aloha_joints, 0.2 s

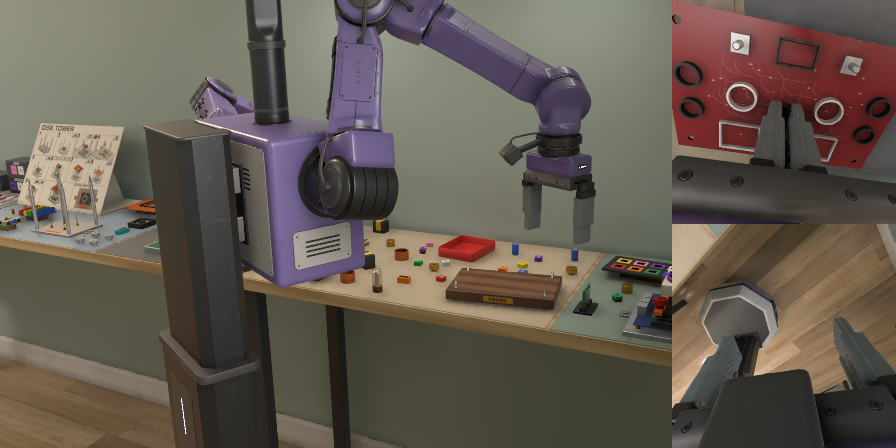R joints 170 -19 -33 126 45 -68 -27, 363 -370 244, 0 0 -100, 0 -100 0, 94. L joints 150 70 -5 81 -45 -69 27, 427 607 37, 0 0 -100, -34 94 0, 8. Torso joints 723. Base. Camera -508 -1185 600, 48 83 -28, 86 -51 -5
[2.618, 1.227, -0.083, 1.413, -0.789, -1.208, 0.471, 0.08, 2.960, -0.335, -0.571, 2.203, 0.777, -1.186, -0.472, 1.00, 0.723, 0.000, 0.000, 0.000]

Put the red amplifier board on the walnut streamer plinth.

[2.827, 1.177, -0.205, 1.496, -0.752, -1.290, 0.538, 0.00, 2.960, -0.332, -0.574, 2.203, 0.775, -1.186, -0.474, 1.00, 0.722, 0.000, 0.000, 0.000]
